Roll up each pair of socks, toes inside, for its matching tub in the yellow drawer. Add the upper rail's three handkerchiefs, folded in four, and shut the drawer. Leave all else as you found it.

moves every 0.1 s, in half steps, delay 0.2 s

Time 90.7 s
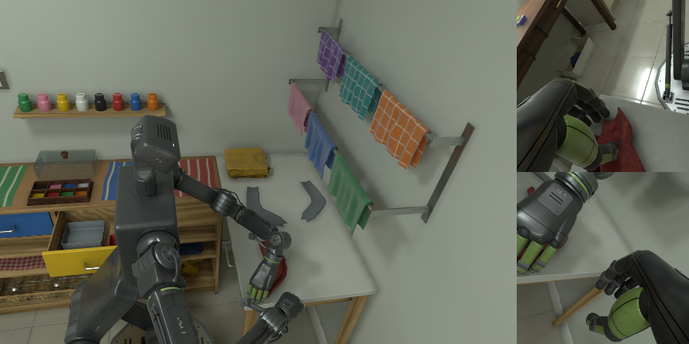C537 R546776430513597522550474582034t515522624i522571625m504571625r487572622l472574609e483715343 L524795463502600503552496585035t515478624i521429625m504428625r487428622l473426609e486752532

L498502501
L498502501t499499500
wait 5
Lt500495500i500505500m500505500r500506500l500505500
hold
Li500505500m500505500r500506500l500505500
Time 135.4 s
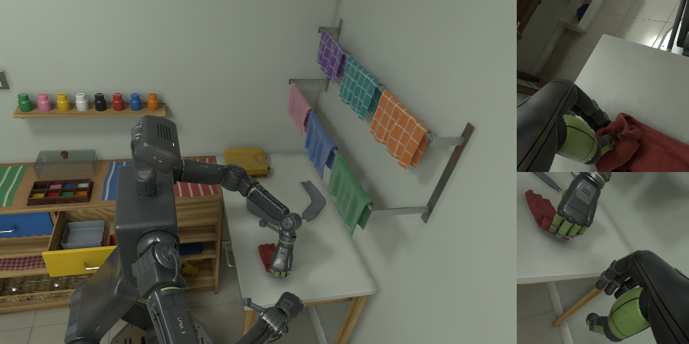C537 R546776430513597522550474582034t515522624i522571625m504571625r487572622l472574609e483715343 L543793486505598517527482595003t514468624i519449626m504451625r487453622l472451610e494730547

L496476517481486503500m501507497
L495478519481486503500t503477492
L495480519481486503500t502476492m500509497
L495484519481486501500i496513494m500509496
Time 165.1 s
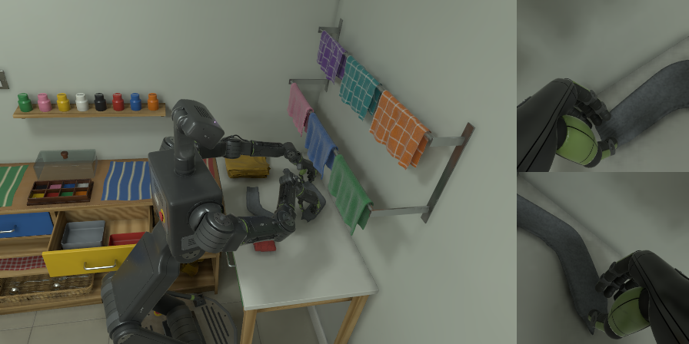C537 R582791573508600501598492520025t515527624i521567625m504567625r487567621l472570609e539738491 L588790627509600502404509473023t515472624i521434625m504434625r487433622l472431609e488730598

R501512498 L500510496
L497500496
R497498496
hold
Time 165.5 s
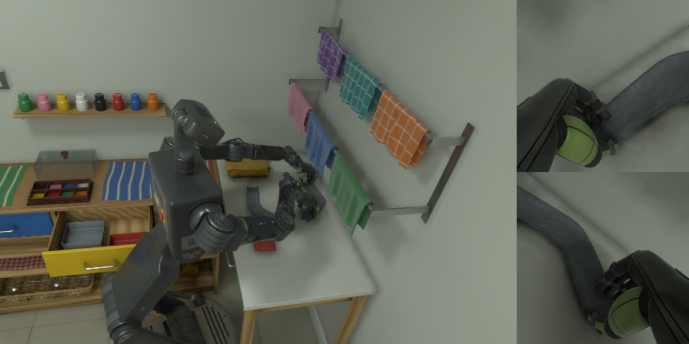C537 R582796573509600502598491519025t515527624i521567625m504567625r487567621l472570609e539738492 L588795627508600502404509473023t515472624i521434625m504434625r487433622l472431609e491731594

hold
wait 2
L495494496
hold
hold
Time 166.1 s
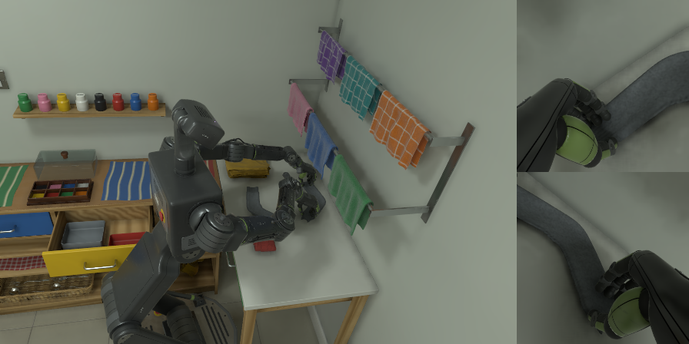C537 R582796573509600502598491520025t515527624i521567625m504567625r487567621l472570609e539738492 L588795627509600502404509473023t515472624i521434625m504434625r487433622l472431609e491731594

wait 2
R499498497
R499500497 L498498495
R499502497 L498500495
L496500494
R499500497 L495500496
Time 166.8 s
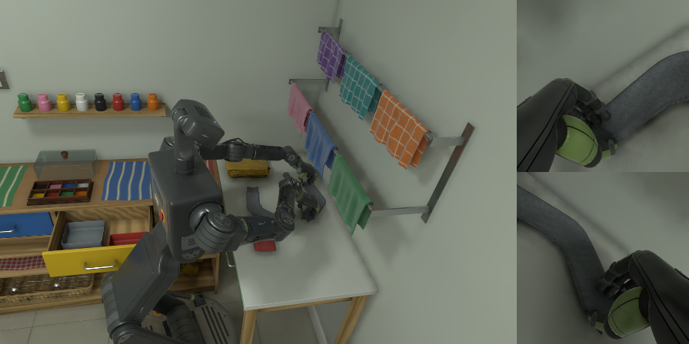C537 R582796573509600502598491519025t515527624i521567625m504567625r487567621l472570609e539739492 L588795627509600502404509473023t515472624i521434625m504434625r487433622l472431609e492731594

R499502497 L495500497
L495500496
R499502497 L495502496
Lt500501501
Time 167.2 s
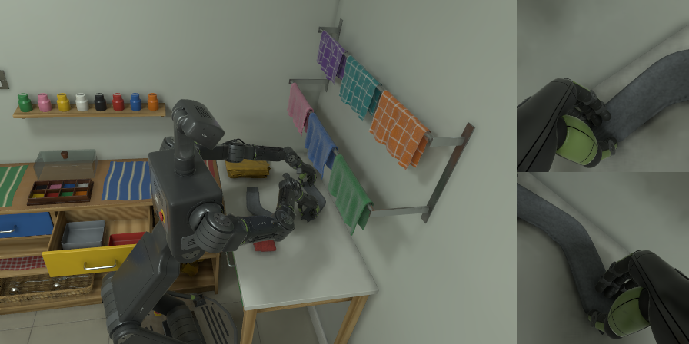C537 R582797573509600502598491520025t515527624i521567625m504567625r487567621l472570609e538739492 L588795627509600502404509473023t515472624i521434625m504434625r487433622l472431609e492732593

L497502496r500504500l500504500
R499502497t500499501 Lt500497500i500502500m500501500r500506500l500506500
Lt500492498i500505499m500503499l500506500
Lt500493498i500504499r500503500
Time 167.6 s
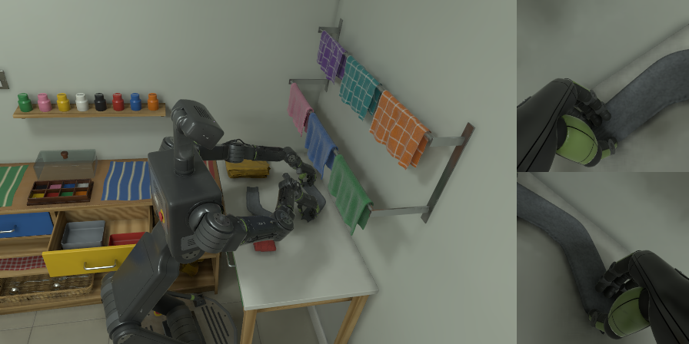C537 R582797573509600502598491520024t515528624i521567625m504567625r487567621l472570609e538739492 L588795627509600502404509473023t515472624i521434625m504434625r487434622l472432609e493731593

Rt501498500 Lt500497499m500501500r500502500l500502500
Lt500502501i500499501
Lt500503501
Rt502498501 Lr500501500l500501500
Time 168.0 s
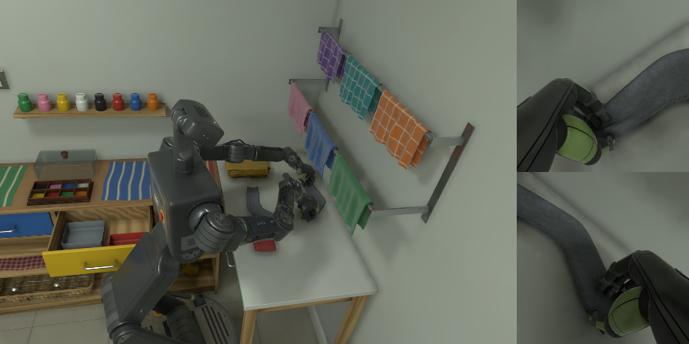C537 R582797574509600502598491520024t514528624i521567625m504567625r487567621l472570609e538739492 L588796627509600502404509473014t515466623i521438625m504436625r487440622l472438609e493731592

Lm500501500r500502500
Ll500501500
Rt502497500 Lt500503501l500501500
Rt501504500i500496500m500495500r500495500l500495500 Lt500501501i500501500
R499500497t501505500 Lt501495499i500504499m500502500
Ri500495500m500494500r500495500l500494500 L495502496t501487496i500508497m500504499
R500502496t500505500i500495500m500494500r500495500l500494500 Lt502482494i499510497m500506499r500501500l500501500
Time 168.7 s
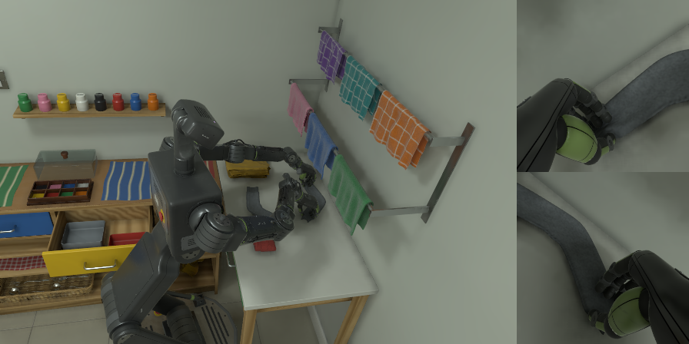C537 R582797573509600502598491520021t515529624i521565625m504564626r487565622l472567609e538739492 L588796627509600502404509473014t515467623i521438625m504437625r487442622l472440609e493731592

Rt500504500i500495500m500494500r500495500l500494500
Rt500505500i500495500m500494500r500495500l501494500 Li500506498m500504499r500502500l500502500
R500500496t500505500i500495500m500494500r500495500l501494500 Lt501490496i500508497m500503499r500502500l500502500
Rt500505500i500495500m500494500r500495500l500494500 L495500496m500503499r500502500l500502500
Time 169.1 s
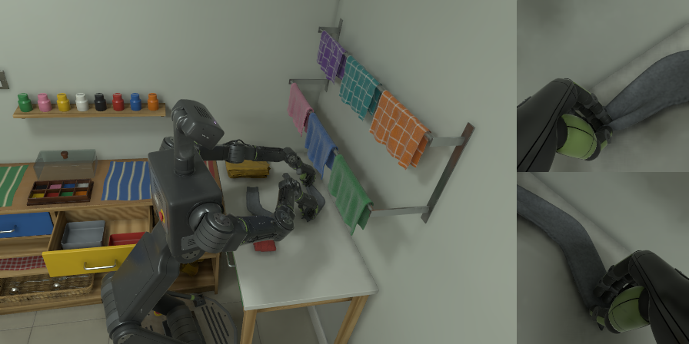C537 R582797574509600502598491520009t515534625i521559625m504557626r487558622l472559609e538739492 L588796627509600502404509473000t516457621i520443624m504442624r487443622l472441609e493732592

Rt500505500i500495500m500494500r500495500l500494500 Ll500502500
Rt500506500i500494500m500494500r500495500l500494500 L495500496r500501500
R500502496t500507499i500494499m500495499r500495500
Rt500508499i500493498r500495500 Lt501490496i499509497
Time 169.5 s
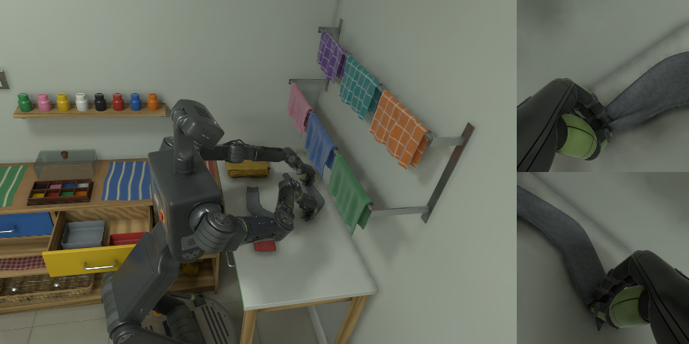C537 R582797574509600502598491520000t515538625i521554626m504551626r487552622l472552610e538739492 L588796627509600502404509473000t516456621i521443624m504443623r487445622l472443609e493732592

Rt501509497m500496498 Lm500503499
R500502496t502517494i499490497m501494497
Rt503525490i498486495m501492496 L497502496t502489496r500501500l500501500
Rt503525489i498486494m501492496
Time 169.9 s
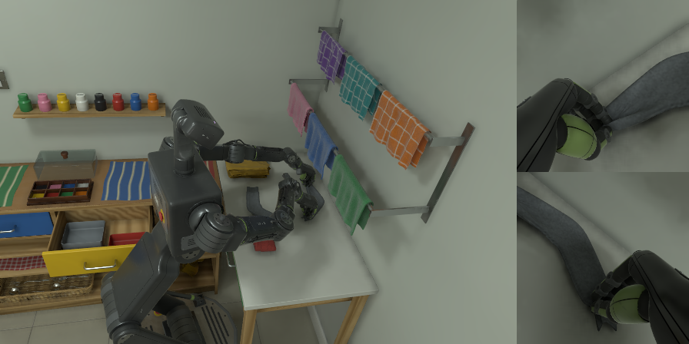C537 R582797574509600502598491520000t515539626i522552626m503549626r487547622l472549610e538739492 L588796627509600502404509473000t515457621i520443624m504444623r487446622l472444609e493732592

hold
L495500497i500510497
Rt503520491
hold
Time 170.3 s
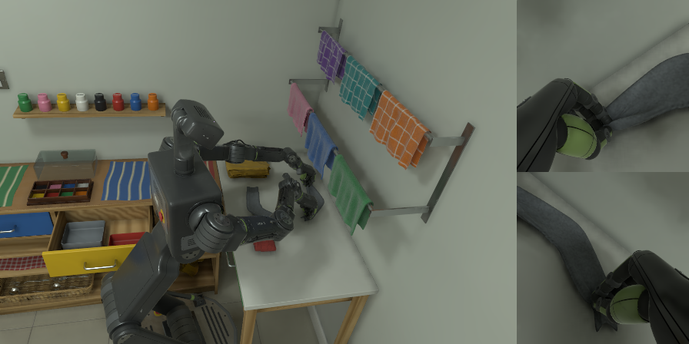C537 R582797573509600502598491520000t515545624i521551626m503549626r487547622l472549610e538739492 L589796627509600502404509473000t515456621i520443624m504444623r487447622l472445609e494732592

Lt501488495m500503499r500501500l500501500
R498500495
R497494496 L494494495
R497486496e507488499 L494486495501500503500
R493476496500498500500e515478496 L489476495i499510496
R487468494e521474494 L486466493
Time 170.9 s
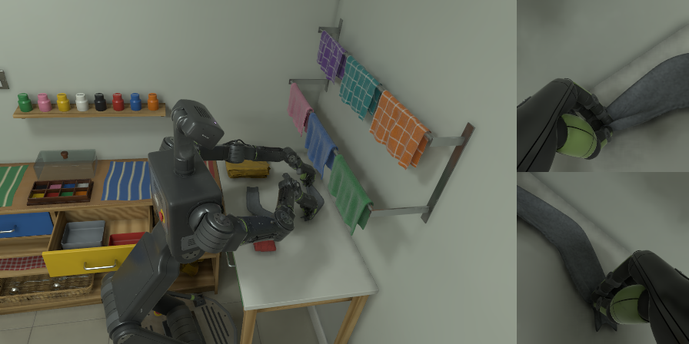C537 R582797573509600502598491520000t514545624i521551626m503548626r487547622l472549610e538739492 L588796627509600502404509473000t516457621i521443625m504445623r487448622l472445609e492732593

R480470490e519478494 L478468491
R474476490e514486494 L474474490
R473482491499500502500e506494496 L473480491
R476486490 L476486490
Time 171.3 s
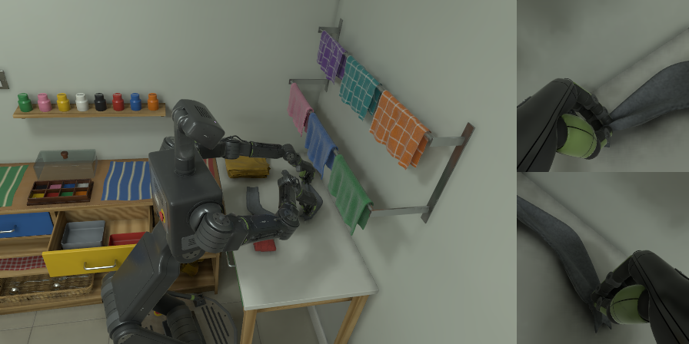C537 R580792573509600502597491520000t514545624i521551626m503548626r487547622l472549610e542734490 L586791627508600503404508473000t515456621i521443625m504445623r487448622l472446609e486731600

R479492492 L479492492
R486496493 L484494492
hold
R497496496 L495496496
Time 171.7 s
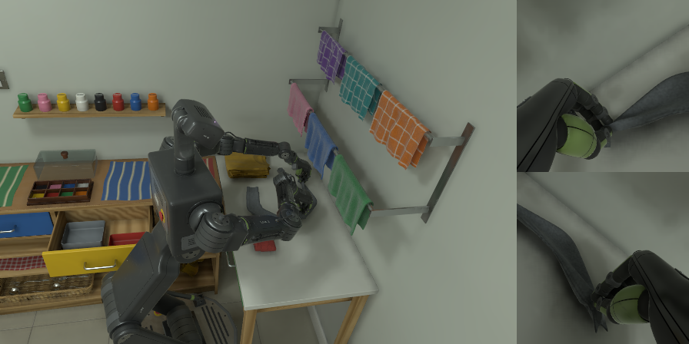C537 R575789571508600502598492520000t514545624i521551626m503548626r487547622l472549610e544734488 L581788625508600503404508473000t515456621i521443625m504445623r487448622l472446609e479731605

hold
hold
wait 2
L501496498
hold
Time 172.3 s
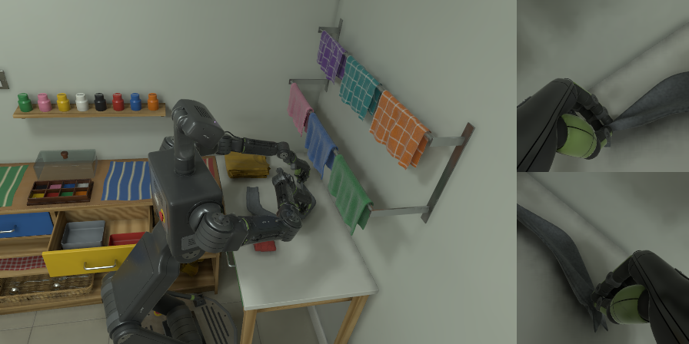C537 R574789571508600501598492520000t514545624i521551626m503548626r487547622l472549610e544734488 L580788625508600503404508473000t515456621i521443625m504445623r487448622l472446609e478731606

L501496498
R499498497
hold
hold
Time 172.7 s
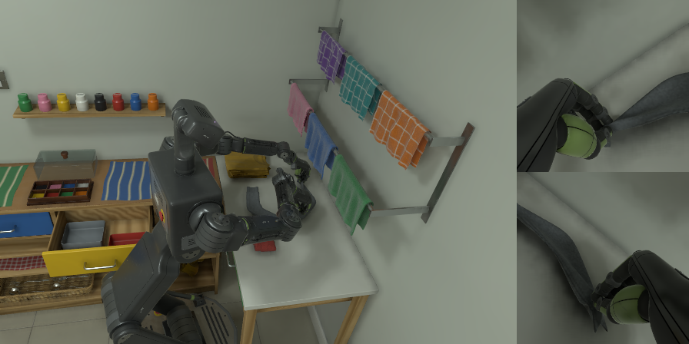C537 R574789571508600502598492520000t514545624i521551626m503548626r487547622l472549610e544734488 L580788625508600503404508473000t515456621i521443625m504445623r487448622l472446609e478731606

R492490494 L486490493499500502500
R484482488499500502500 L472482489498500504500
R477472484500500504500e513484491 L458472486498500504500
R469466481499498506500e520472490 L449464482499502506500
R466464479498498508500e519476489 L444462482498502508500
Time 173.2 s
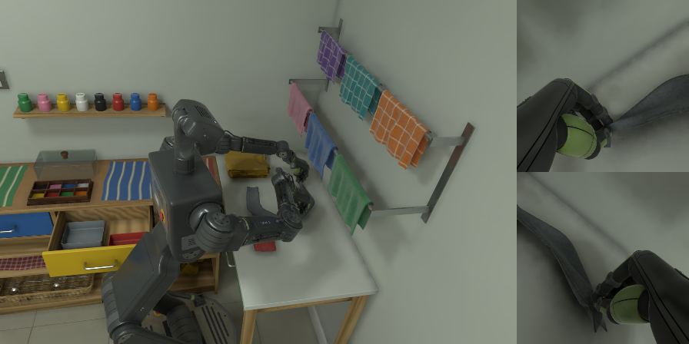C537 R572787570508600501598492520000t514545624i521551626m503548626r487547622l472549610e545734487 L577786624506600502404507473000t515456621i521443625m504445623r487448622l472446609e475730608

R466466479497498510500e512486490 L444464482496502509500
R466468479497500510500e509490491 L443464479496502509500
R466470479498500508500 L443466479497502510500
R465476481497498510500 L440472477497502510500
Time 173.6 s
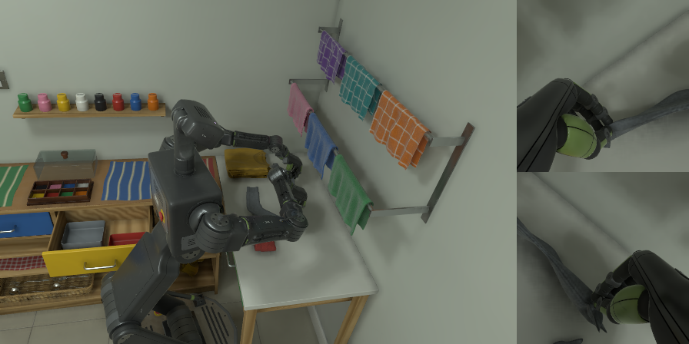C537 R565780567502600500598498522000t514545624i521551626m503548626r487547622l472549610e549729484 L566779621502600501403502474000t515457621i521443625m504445623r487448622l472446609e465727615

R463478480497498510500 L440476477496502509500
R463482480497498510500 L437484478496502509500
R460490481497498510500 L437486478497502512500e463482513
R460494481498498513500 L438490476497502512500e463482511
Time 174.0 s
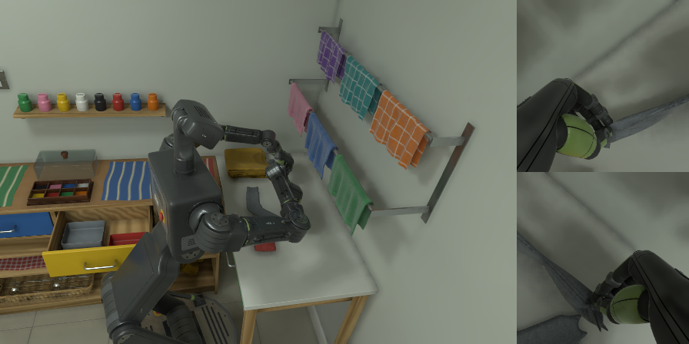C537 R557775563495600499597505522000t514545624i521551626m503548626r487547622l472549610e550728482 L552774617495600499403495475000t515457621i521443625m504445623r487448622l472446609e455724619

R463496480498498513500 L438494476495504511500e463488508
R463498480499498511500 L436500476495504511500e463490507
R462500482501498512500 L439498475495504511500
R462500482500498513500 L439498475494504513500
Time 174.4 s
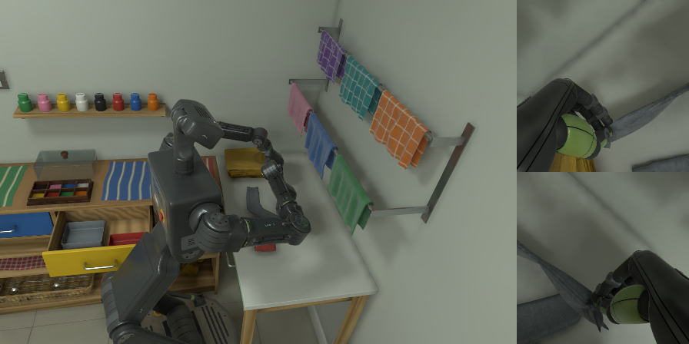C537 R549774559487599497596513524000t514545624i521551626m503548626r487547622l472549610e551729480 L538772612487599496404487477000t515456621i521443625m504445623r487448622l472446609e446721622

R462498482500498513500e506494492 L438498476492504512500
R462498482500498513500e511484492 L438498476492504512500
R462498482502498514500e507494490 L437498474492504512500
R462500482504498515500e502508487 L438498472491506514500
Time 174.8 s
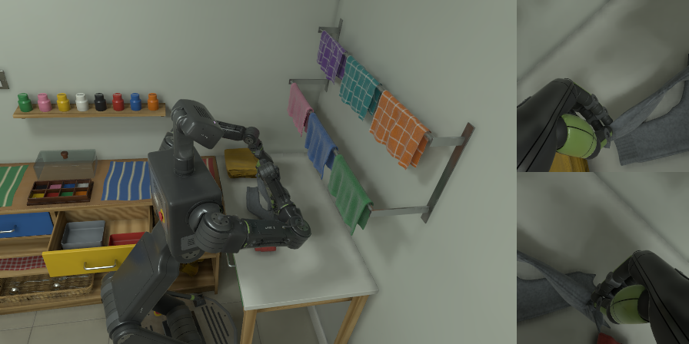C537 R540774555478597497594522525000t514545624i521551626m503548626r487547622l472549610e551731477 L525772607479597492404478481000t515456621i521443625m504445623r487448622l472446609e437719623

R462498482504498515500e503502488 L438498472491506514500
R464500482502498514500e507492490 L440498473491506514500
R463498484502496514500e505498489 L439498475491506514500
R465498485502498514500e501510489 L443498476492504512500
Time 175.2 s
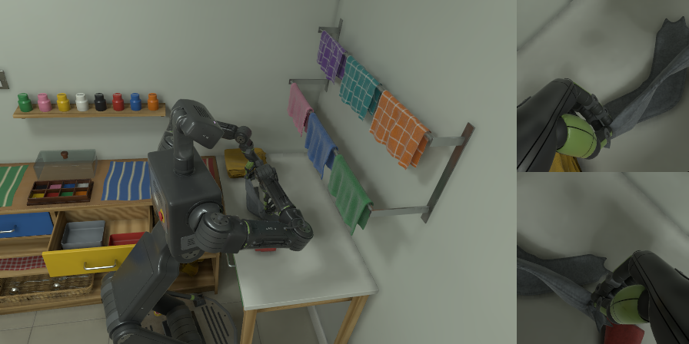C537 R531774552467595499591532527000t514545624i521551626m503548626r487547622l472549610e553731474 L511772602470594487406468486000t515456621i521443625m504445623r487448622l472446609e428716623

R469500487503498512500e498514490 L451498478493504510500
R477500489504498511500e500510491 L462498482494504508500
R484498492503500508500 L473498487495504506500
R492498494500500504500 L486498491
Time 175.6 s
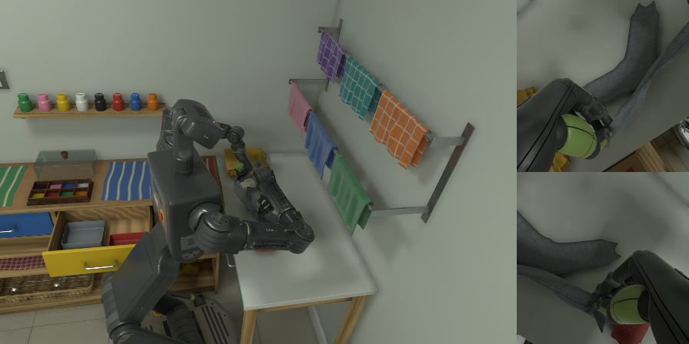C537 R524774549458591500587540529000t514545624i521551626m503548626r487547622l472549610e553732472 L498772597461591483409459492000t515456621i521443625m504445623r487448622l472446609e421713622

R495498496 L495496496499500502500
hold
hold
hold
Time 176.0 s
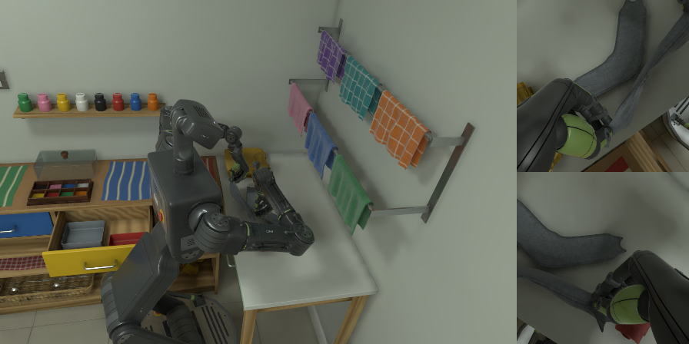C537 R521774548455589500585543530000t514545624i521551626m503548626r487547622l472549610e553732471 L494772595458589482410456494000t515456621i521443625m504445623r487448622l472446609e419712622

hold
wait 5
R501504498500500504500 L499504497501500503500
R501512498498498508500 L501512498499500506500
R503520499497498512500 L503522499498502513500
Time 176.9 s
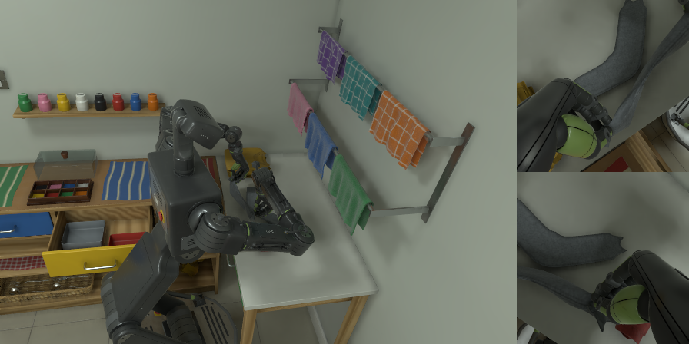C537 R521774548455589500585543530000t514545624i521551626m503548626r487547622l472549610e553732471 L494772595458589481410456494000t515456621i521443625m504445623r487448622l472446609e419713622

R506522501498498513500 L506526501498502513500
R513516504497498510500 L515518505500502509500
R522508509 L522508509
R525504512 L526504510501500503500
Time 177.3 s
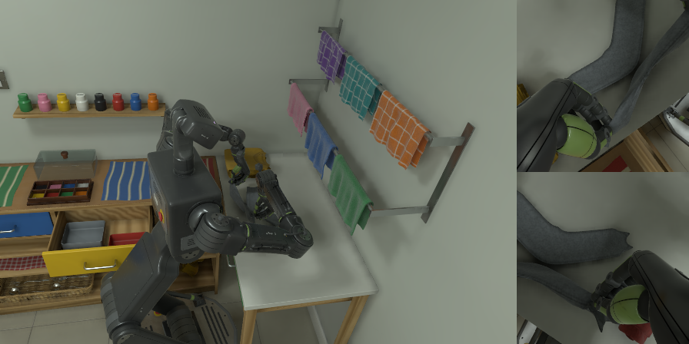C537 R522778548448585498581550530000t514545624i521551626m503548626r487547622l472549610e553735470 L495776595451585481414450496000t515456621i521443625m504445623r487448622l472446609e424715622

R525504512502500501500 L525504512
R525506512 L525506512
R525508512 L525508512
R523510511 L525510512
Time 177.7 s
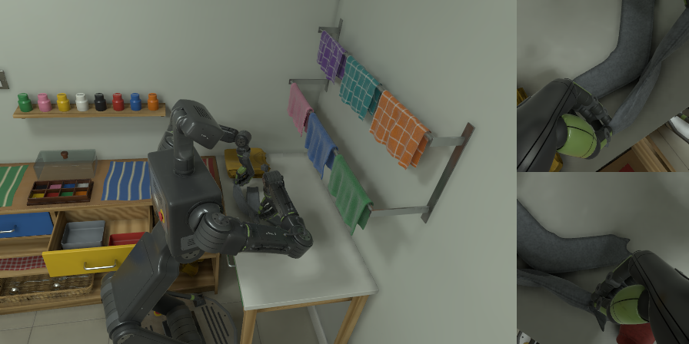C537 R527780551446584497580552530000t514545624i521551626m503548626r487547622l472549610e553735471 L500778598449584481415447496000t515456621i521443625m504445623r487448622l472446609e430718623

R523510511 L523510511
R523512511 L522512509501500498500
R522514509501502498500 L522514511
R521514508 L520514510501500498500
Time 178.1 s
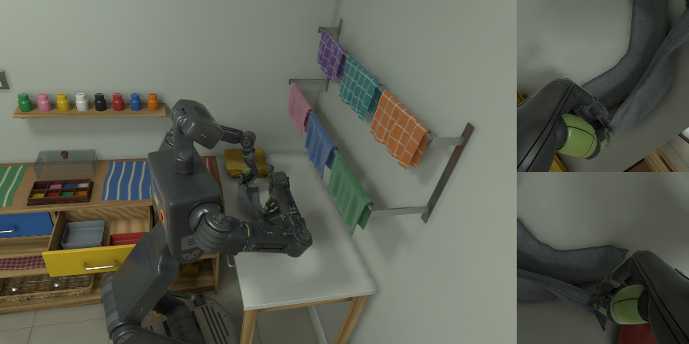C537 R533782554446584497579553531000t514545624i521551626m503548626r487547622l472549610e552735472 L506781601449584481415447496000t515456621i521443625m504445623r487448622l472446609e435720622

R517512506501500498500 L517512506
R513510506502500496500 L512510503501500498500
R507506504 L507506504
R503502499 L503502499501500498500
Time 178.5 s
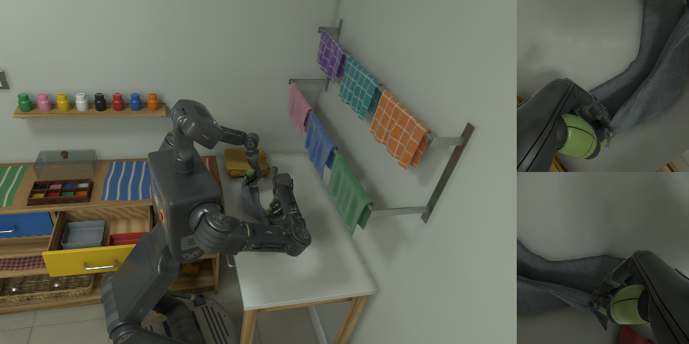C537 R537786557446584498580552530000t514545624i521551626m503548626r487547622l472549610e551736473 L511784604450584481415448496000t515456621i521443625m504445623r487448622l472446609e439722622

hold
R499498497
hold
hold
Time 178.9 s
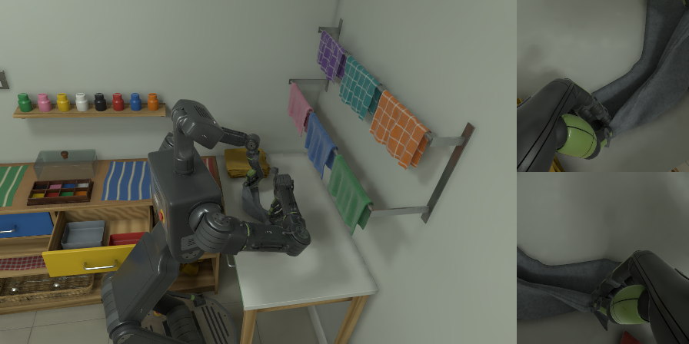C537 R538787558447585498581551530000t514545624i521551626m503548626r487547622l472549610e551736473 L512786604451585481414449495000t515456621i521443625m504445623r487448622l472446609e440723622

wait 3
R504498500 L504498502
R510500503498500499500 L509500504
R515504505 L516502508501500498500
R519506507499500497500 L518506509
R521508508502500496500 L520508510500500496500
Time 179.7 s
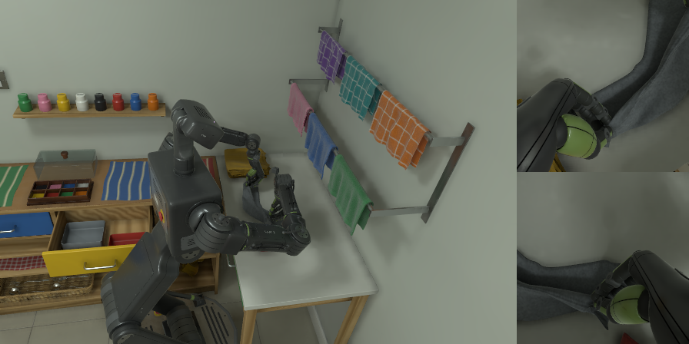C537 R540787558447585498581551530000t514545624i521551626m503548626r487547622l472549610e551736474 L513786605451585481414449495000t515456621i521443625m504445623r487448622l472446609e441723622

R518508509502500496500 L519508507500500496500
R517510506502502496500 L516508508502500496500
R515508505503502495500 L513510506502500496500e512498499
R512508503 L510508503500500496500e507498499
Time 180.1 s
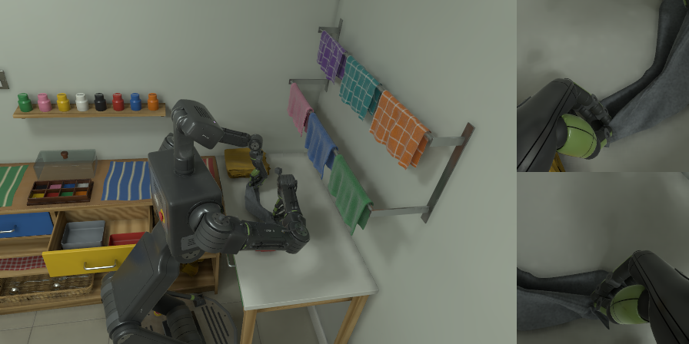C537 R544789560449586498582549530000t514545624i521551626m503548626r487547622l472549610e550736476 L517788607453586481413451495000t515456621i521443625m504445623r487448622l472446609e444725621

R505504503501500498500 L508504502
R503502499 L504500500501500498500
hold
hold
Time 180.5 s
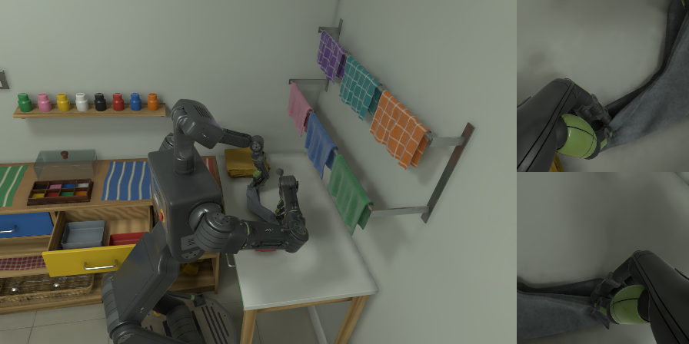C537 R547791562451587499583547530000t514545624i521551626m503548626r487547622l472549610e549736477 L520790609455587481412453495000t515456621i521443625m504445623r487448622l472446609e446725621

hold
R507500504502500496500 L502502501501498498500
R514504507503500495500 L505506503502498496500
R511502505
hold
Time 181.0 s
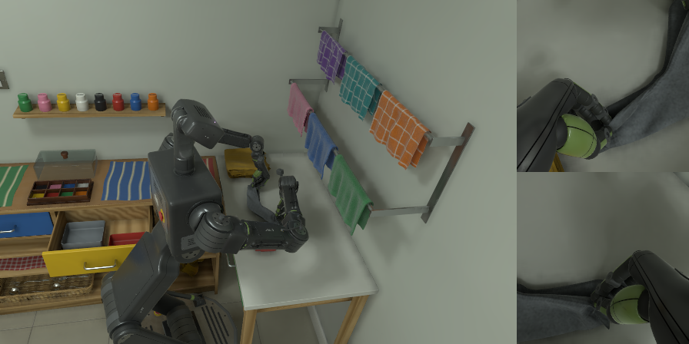C537 R548792562452588499584546530000t514545624i521551626m503548626r487547622l472549610e549736477 L521791609456588482411454495000t515456621i521443625m504445623r487448622l472446609e446725621

hold
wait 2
Rr500501500 Lt502488495
Rt502510495i499494497m501500497r500506501l499505500 Lt501495498i500505498m500499500r500496500l500496500
Rt501492500i500507500m500513501r499513501l498512501 Lt500509501i500495500m500491501r500488500l499491501
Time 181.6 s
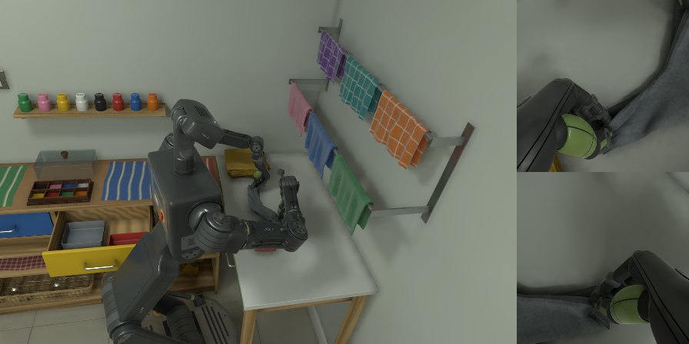C537 R549792563453588500584545530000t514546624i521551626m503548626r487547622l472549610e549736478 L521791610457588482411455494000t515456621i521443625m504445623r487448622l472446609e446725620

Rt501480501i500515500m501516500r500516500l500520500 Lt500518503i500488501m500486502r500484500l500488500
R499498497t501479502i500515500m500517501r500518500l500515500 Lt500520503i500487501
Ri500512500m501511499r501511499l501508499 Lt500512502i500492501r500493500l501492500
Rl501505499 Ll500494500
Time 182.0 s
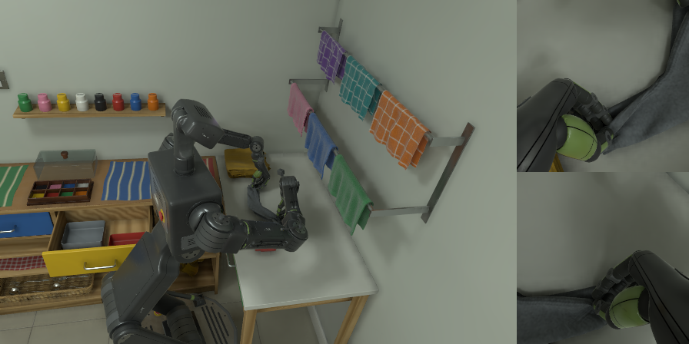C537 R549792563453588500584545530005t515539623i521558626m503558626r487558622l471561610e549736478 L521791610457588482411455494011t515464623i521438625m504437625r487437622l472437610e446725620

Ll500496500
Rm500501500r500501500
hold
hold
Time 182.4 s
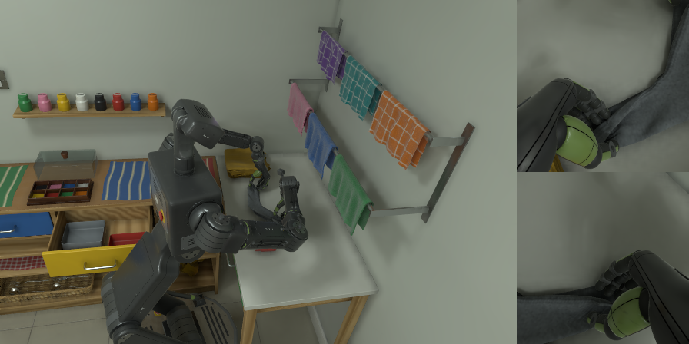C537 R549792563453588500584545530030t515524625i521570626m504569625r488569621l472571609e549736478 L521791610457588482411455494030t515476625i521430626m504431625r487430622l472429609e446725620

hold
R506486501 L506486501
R512474503499500497500 L512474503501500498500
R505466503496500489500e506472516 L506464501508498493500
R498464499492502480500 L497460496516498486500
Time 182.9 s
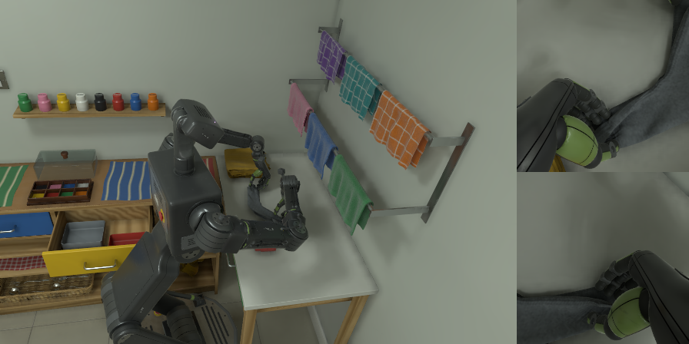C537 R550791564453588500584544530031t515524625i521570626m504569625r488570621l472572609e549735478 L522790610457588482411455494031t515476625i521430626m504431625r487430622l472428609e446725620

R492464498490502475500 L492464494519498480500
R488470497491502473500l500501500 L492472494518500477500
R486474491498500472500 L493478492514502476500
R488474483502496474500t500498500i500502500m500502500r500503500l500503500 L496480489510502474500
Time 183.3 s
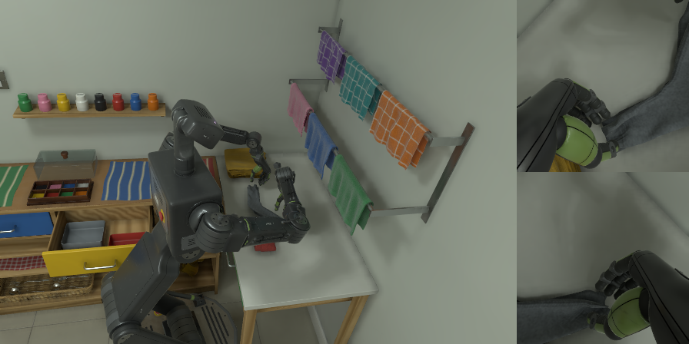C537 R550784564467594495590533527031t515524625i521570626m504569625r488570621l472572609e550729482 L522783610468594491406467489031t515476625i521430626m504431625r487430622l472428609e441722622

R487476472505488476500 L501482485506506474500
R484476463508482479500t500496500i500504500m500504500r500504500l500504500 L504484482502512477500
R482480455508478484500 L508486479502516479500
R482484451506474487500t500496500i499504500m500504500r500504500l500504500 L510490480502518483500
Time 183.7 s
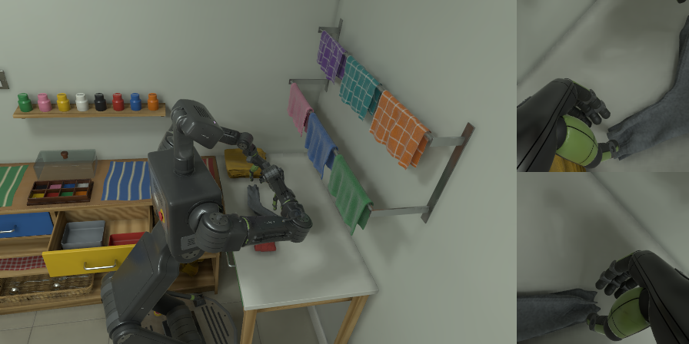C537 R548779560486599495593514533034t515522625i522572626m504571625r488573622l472574609e552726480 L523779608486599499401486491031t515476625i521430626m504431625r487430622l472428609e432720622

R483488449505472489500t500496500m500503500e521490448 L510492480500518487500
R484490450504472491500t500496500i500504500m500504500r500504500l500504500e519488447 L510494480499518488500
R484492450504472493500t500496500m500504500r500503500e518488444 L512496479500520491500
R484492450503472495500t500496500i500504500m500504500r500504500l500504500e515492443 L512496479500520491500
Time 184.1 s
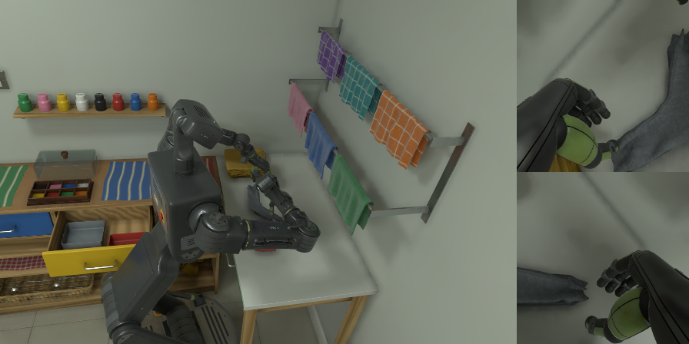C537 R545776550497600499586503551043t515518625i521576626m504576625r488577622l472579609e557725469 L525778605498600500400498504031t515476625i521430626m504431625r487430622l472428609e429720622

R484494450502472496500t500496500i500504500m500504500r500504500l500503500 L514496480499520493500
R486494451502472496500t500495500i500505500m500504500r500504500l500504500 L511496481498520495500
R487496454504472497500r500503500 L511496481498518495500
R487498458503476499500i500503500m500503500r500503500l501502500 L512496484500516496500
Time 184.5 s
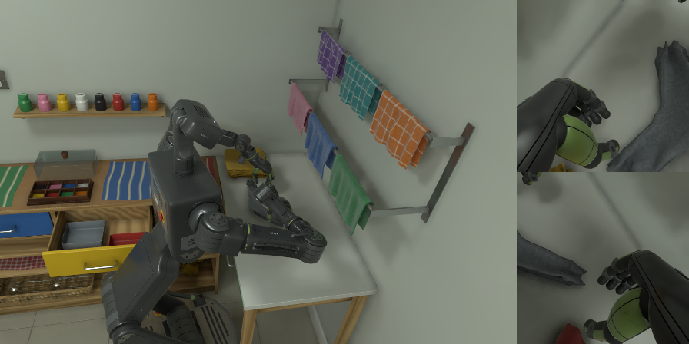C537 R542775540501600501573499568053t515513625i521581626m504581625r488582622l472583609e560723456 L529777601504600499402504519031t515476625i521430626m504431625r487430622l472428609e430720622

R489498468500482500500l500502500 L509498486499512497500
R494498477500486500500l500501500 L504498491499508497500
R497498488 L503498495
L500498496500502500500
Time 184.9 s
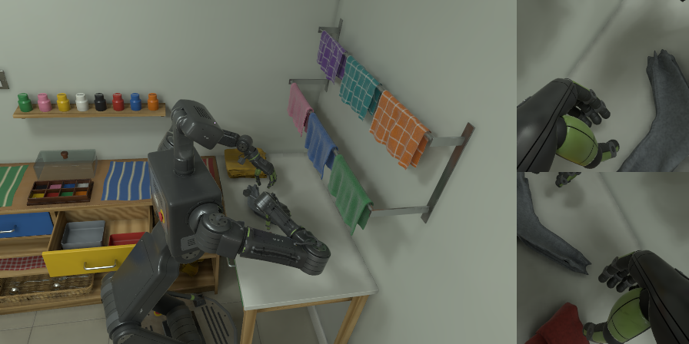C537 R540775532502600503561497579059t515510625i521584626m504584625r488585622l472587609e561722444 L531777598507600498405507530031t515476625i521430626m504431625r487430622l472428609e432721622

R499498497
hold
Rt500498500i500501500m500501500r500501500l500501500
R497498496500498500500
R495498493500494500500t500495500i500504500m500504500r500504500l500504500
